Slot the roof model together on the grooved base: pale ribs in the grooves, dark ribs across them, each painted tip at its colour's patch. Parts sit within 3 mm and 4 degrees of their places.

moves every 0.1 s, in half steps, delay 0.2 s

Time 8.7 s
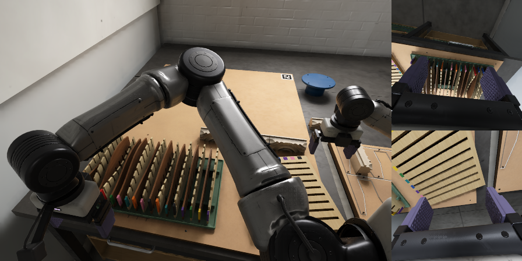C540 R603629377500600500598500480094e674615352 L443607307500600500402500519094e500557365

hold
R507500497e512490500 L502496497497498501500
R519498492e529478499 L506488490492496502500
R544496485e558462493 L522466478480486502500
R573494476e590444482 L543438463467472501500
R591492469e609432470 L565416458458460500500
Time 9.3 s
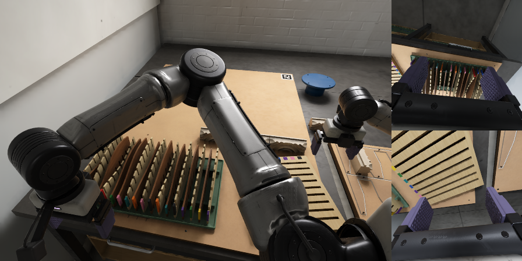C540 R606628376500600500598500480094e677613352 L444605305499600496401500517094e501558366

R598492465e615428457 L584406457454452495500
R596494464e605424449 L597404467453446493500
R596492464e602440440 L606406480454440491500
R598492465e590470435 L614412494455438494500
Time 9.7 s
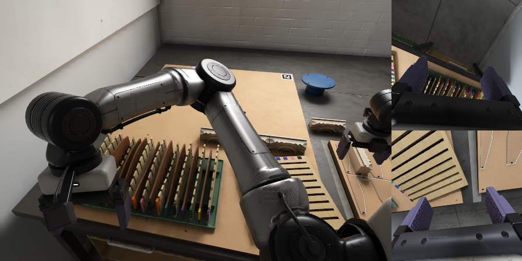C540 R625627369500600500598500480094e698600346 L459587297506594467401501487094e506566371

R596492464 L617416503455438494500
R595492466 L620422514455438497500
R596494464 L623428525456438499500
R596492464 L625436536456438504500
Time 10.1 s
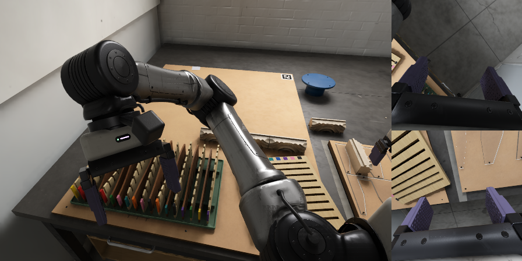C540 R645625361500600500598500481094e717592332 L482569296529579446416493446094e509578375

R598494465 L625442545455440508500
R595494466 L620450556457442514500e495548497
R595492466 L617460566458442519500e497546498
R595492466 L613472575461444526500
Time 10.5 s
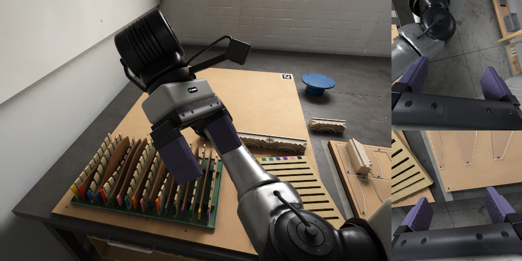C540 R666624354500600500598500481094e732592314 L508556303549563440447467422094e508591375

R596494464 L608484584465446530500
R596494464 L597496591471448536500
R592494467 L584508590475450541460e465508484
R574494474 L565516586483456544460e435496472
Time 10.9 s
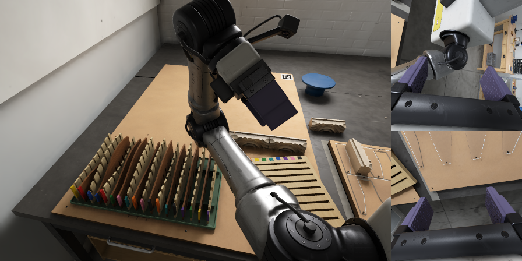C540 R686622346500600500598500481094e742592292 L532551319559559445488439422094e506599374

R548496482 L549524581490460540460e425486466
R524498491 L536528573495464539500e432470466
L528530566499468537460e440466468
Re502502501 L521532562503472534460e449460469
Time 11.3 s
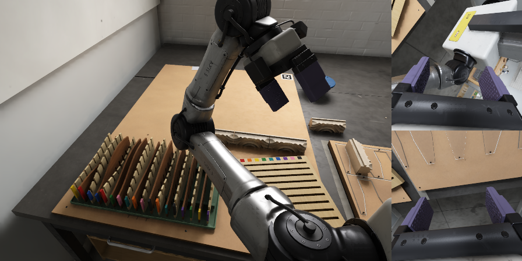C540 R699621341500600500598500481094e746591276 L545555337554571455531434432083e496599370

L513534559504474533460e457460474
L508534556505476534460e466458475
Re503498499 L504538556507476535463e469460477
L502540555510476534500e469454474
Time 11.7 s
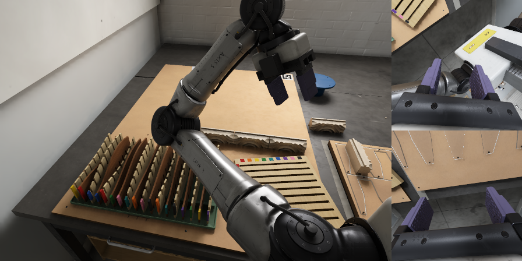C540 R700621341500600500598500481094e746591275 L550562349541584466559446440047e485591364

L498542555512476535500e470450473
L492550556515476537500e474450473
L486556559518476539500e480450474
L479562562520476540500e486454477
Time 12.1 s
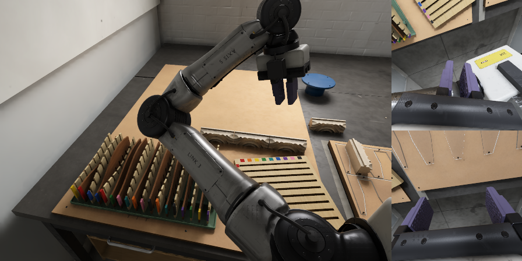C540 R700621341500600500598500481094e746591275 L550571361523595477580468449015e480582359

L472572565523476544500e491464483
L463582566524476545500e492474486
L454594565527476544500e489478484
L444602558526480539500e481480477
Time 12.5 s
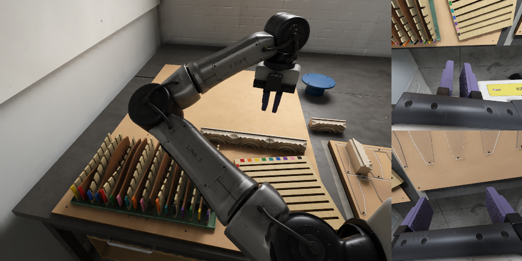C540 R700621341500600500598500481094e746591275 L546585374495600493592502462015e477573355

L437608551524484531500e475484471
L431610538518486520500e470496468
L432608524512490507500e461522465
L434604509505494491500e450550456
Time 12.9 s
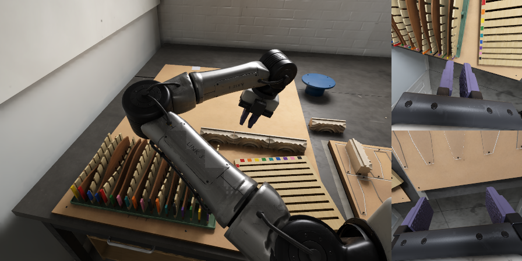C540 R700621341500600500598500481094e746591275 L534607386470595507593530478015e474569351

L437598497497496477500e440560441
L444586488494498468500e441562432
L453574481490500462500
L469552481490500466500
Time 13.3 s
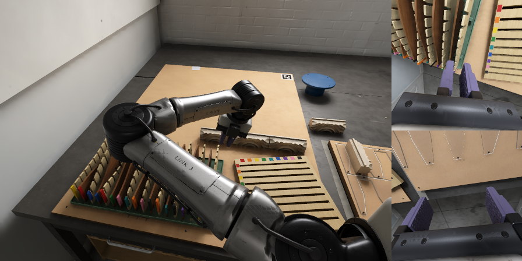C540 R700621341500600500598500481094e746591275 L521629387478597507596522483015e464577342

L482530487493500477500
L493512496496500488500
L498504499
hold
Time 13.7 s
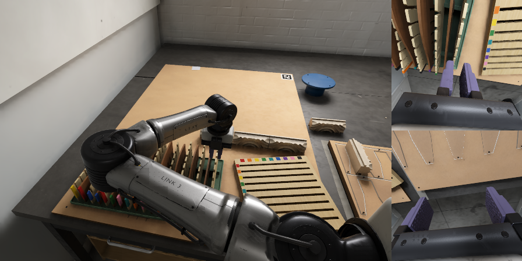C540 R700621341500600500598500481094e746591275 L515639384499600500598501482015e455586330

hold
hold
R500506500e500504500 L500504500e499506497
R500518500e500518500 L500518500e498520499
R501534498e500534500 L500536500e498534499
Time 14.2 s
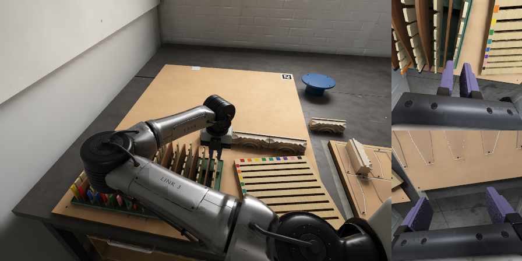C540 R700621341500600500598500481094e746591275 L515639384500600500598500482015e455586329

R501548498e501540498 L498548499e500540500
R500552500e501544498 L500552500e500542500
R500546500e500544500 L500546500e500544500
R499540502e499544502 L500538500e498544499
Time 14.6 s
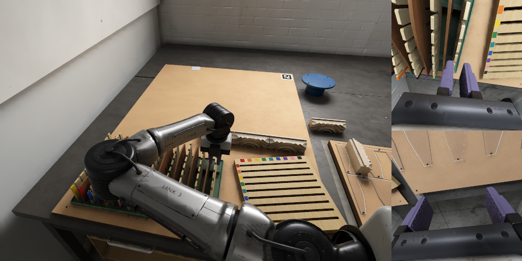C540 R700630341500600500598500481094e746596275 L514647384500600500598500482015e455592329

R500528500e499536502 L500526500e499538497
Re501520503 L500512500
hold
hold
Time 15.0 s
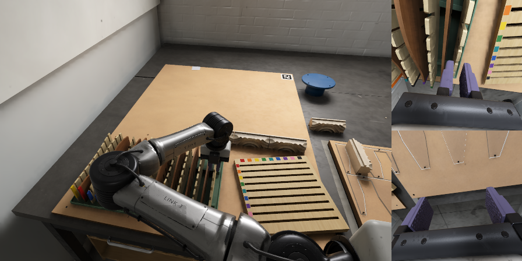C540 R700637341500600500598500481094e746605275 L515654384500600500598500482015e454601329

hold
hold
L500506500
L500512500
L500522500
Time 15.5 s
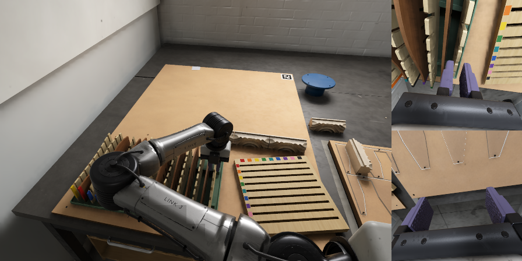C540 R700637341500600500598500481094e746606275 L515654384500600500598500482015e454602329

L500532500
L500538500500502500500
L500536500
L500528500
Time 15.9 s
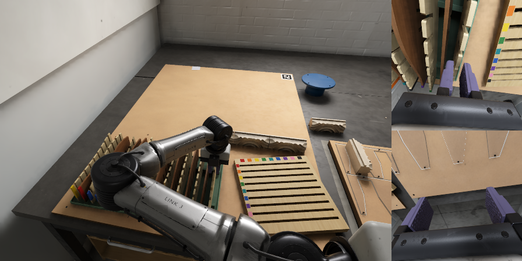C540 R700637341500600500598500481094e746606275 L515659384500600500598500482015e455603330

L500516500
L500508500
hold
hold
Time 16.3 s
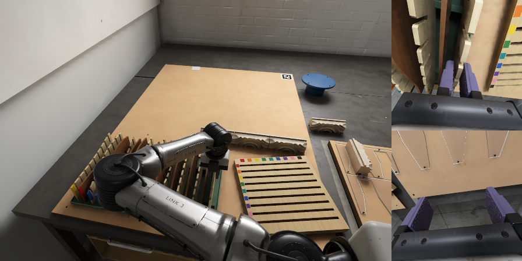C540 R700637341500600500598500481094e746606275 L515664384500600500598500481015e455604330

L500498500500500500485
hold
L500500500
hold
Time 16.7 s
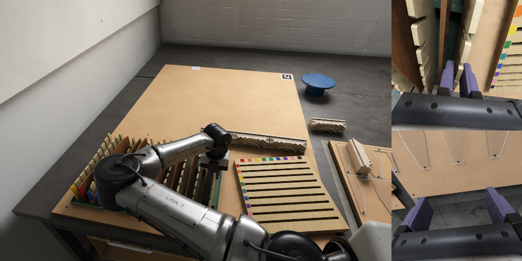C540 R700637341500600500598500481094e746606275 L515665384500600500598500481014e455604330

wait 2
L500500500
L500490500
L500476500
L500448500
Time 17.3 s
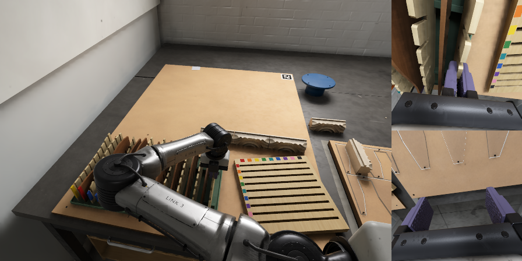C540 R700637341500600500598500481094e746606275 L515665384500600500598500481006e455604330

L500426500
L499414502
L500418500
L500440500
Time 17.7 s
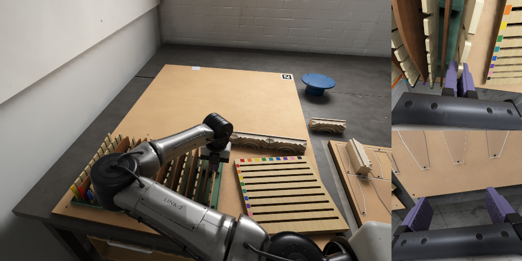C540 R700637341500600500598500481094e746606275 L515653384500600500598500481006e454602329

L500464500
L500484500
L502494501
hold
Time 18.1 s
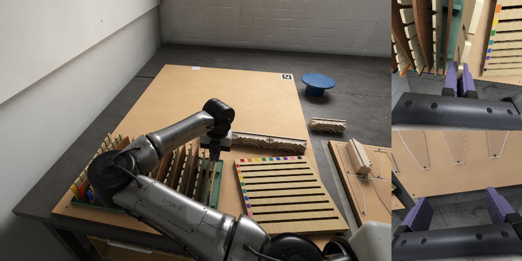C540 R700637341500600500598500481094e746606275 L515641384500600500598500481006e454600329

hold
L508486498501504498500
L525472494501514498500e509484512
L558464486502532501500e519470530
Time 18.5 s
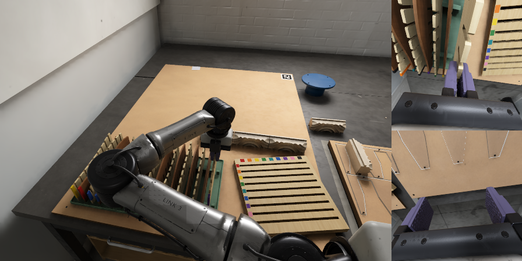C540 R700637341500600500598500481094e746606275 L515641384500600500598500481006e455600329

L591466477502550501500
L615478471503562499500
L626492469501568498500
L629500468501570498500e570468582
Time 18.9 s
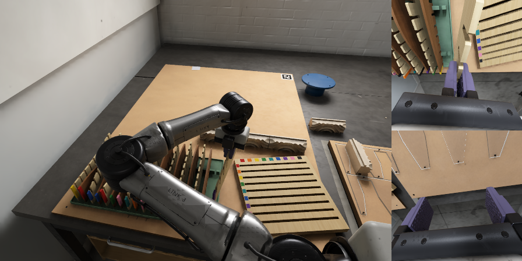C540 R700637341500600500598500481094e746606275 L529634380500600501589501455006e459595335

L632506467502572497500e579472582
L632524467500572496500e589484584
L630548466500570496500e601500584
L622564468500566496500e607514578
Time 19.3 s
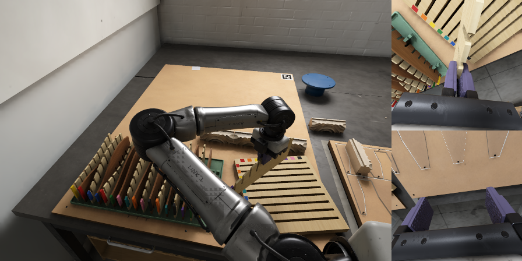C540 R700637341500600500598500481094e746606275 L556634373502600502555501416006e473588352

L608570472499560497500e601524568
L574554482499542497500
L541534490501522498500
L514516497501508498500
